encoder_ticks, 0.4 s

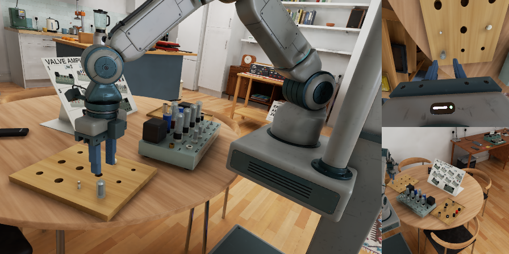R joints -56 46 9 88 -9 47 50, 326 513 835, 0 -1 -100, 33 -94 1, 37. Torso joints 484. Base. Camera -99 772 1128, 56 -75 -35, -77 -63 13
1407,2574,2154,3045,1943,2587,2616,37,484,0,0,2048

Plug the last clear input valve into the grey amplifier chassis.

1401,2595,2152,3031,1941,2574,2620,37,484,0,0,2048
